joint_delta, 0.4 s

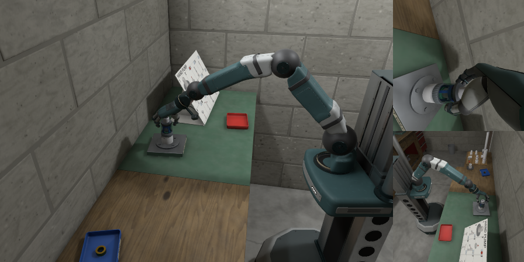R joints 21 36 86 12 -39, 708 -256 885, 11 -45 -89, 99 16 4, 56, tips 16 11 124, 21 82 125, 4 82 126. Torso joints 485. Base. Camera 566 937 1572, 1 -85 -52, -100 -1 0

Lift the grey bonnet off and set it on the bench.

R521531414635872501t500500500i500500500m500500500 B500500500
